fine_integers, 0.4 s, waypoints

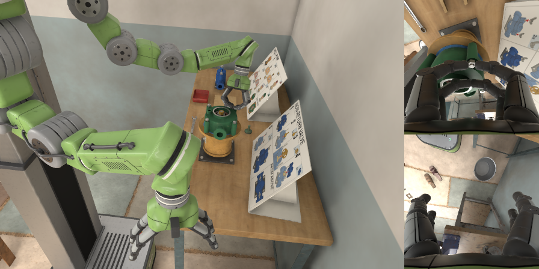R 445 -360 308, 0 -1 -100, 96 28 0, 126, tips 18 -82 142, 18 82 142, -18 82 142, -18 -82 142. L 568 325 213, -9 -29 -95, 96 -28 0, 9, tips 19 12 130, 18 -13 130, -18 -7 128, -18 6 128. Base. Camera 511 -654 836, -6 78 -62, 99 11 5
44503,-35973,30754,18866,25045,-138,12610,1846,-8219,14196,1842,8197,14175,-1842,8232,14215,-1842,-8217,14201,56809,32525,21315,23480,17611,-3688,896,1875,1214,13039,1842,-1283,13011,-1842,-661,12786,-1842,582,12797,0,0,0

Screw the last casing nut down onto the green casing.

44524,-35935,30755,18970,24962,-130,12610,1835,-8316,14183,1842,8175,14185,-1842,8224,14222,-1842,-8272,14198,55486,33587,21115,30159,5074,-4718,0,1866,532,12665,1942,-269,12504,-1842,-160,12488,-1842,82,12498,3,-46,-1
